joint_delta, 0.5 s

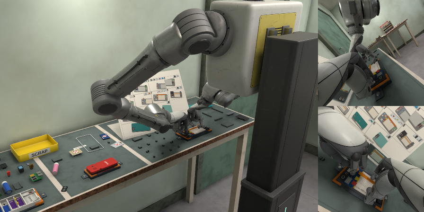R joints 25 49 -84 123 1 -77 95, 398 -167 32, -16 1 -99, 99 -4 -16, 14, tips 16 29 122, 18 72 124, 7 47 80, -11 43 71. L joints 45 31 -100 95 21 3 22, 405 -97 26, -2 -43 -90, 3 90 -43, 0, tips 23 -48 87, 19 -53 135, 7 -47 80, -11 -44 71. Torso joints 898. Base. Camera -518 901 697, 69 -62 -37, -66 -75 2

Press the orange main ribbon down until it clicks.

R500500500501500499500501t500500500i500500500m500500500r500500500 L499498499496500499499500t500500500i501504499m500500500r500501500 B500500500
